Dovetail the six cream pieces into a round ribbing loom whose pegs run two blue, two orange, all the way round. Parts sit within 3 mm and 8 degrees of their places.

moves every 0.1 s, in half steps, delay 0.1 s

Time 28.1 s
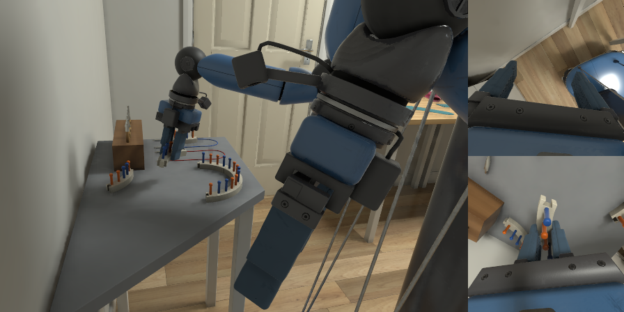C522 R466582448483598493585511449022e552527435 L511549306467594493542521588094e600526330

R519550564494536485500
R516552535499530492500
R513540516500522498500
R509522508500512500500
hold
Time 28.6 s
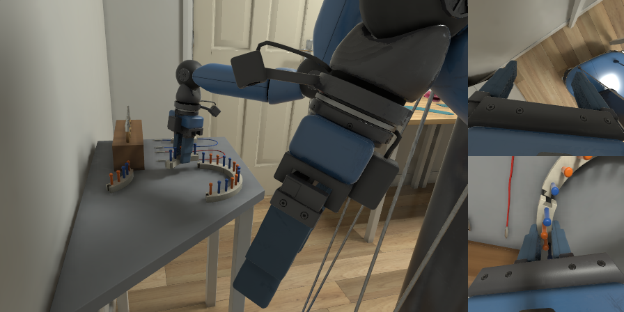C522 R470594461491599492568500426022e549526437 L511549307467594493542521588094e600526330

hold
hold
hold
hold
R498500500
R498502500500502500500
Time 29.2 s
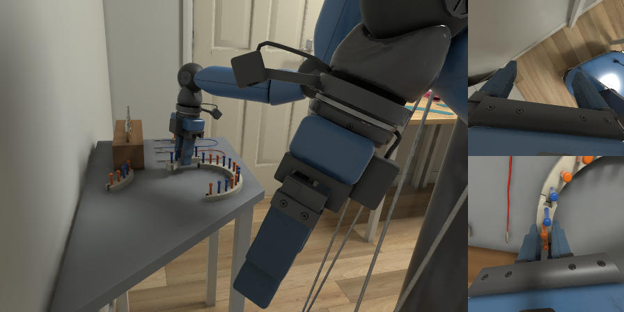C522 R470594461491599492567500426022e549526437 L511549307467594493542521588094e600526330

R498504500
R500504500
R500502500
R500502500
hold
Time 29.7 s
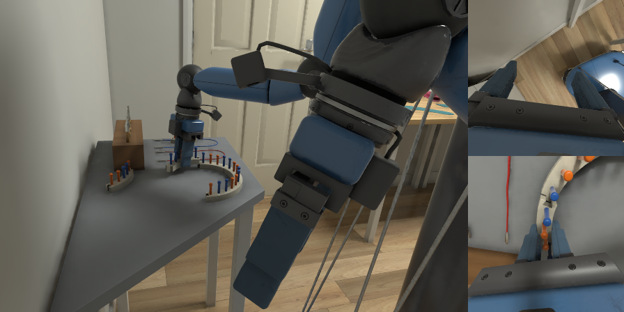C522 R469595461491599492566500425022e549526437 L511549307467594493542521588094e600526330

hold
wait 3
R500508500
R502514500
R502516500
R500514500500500500516
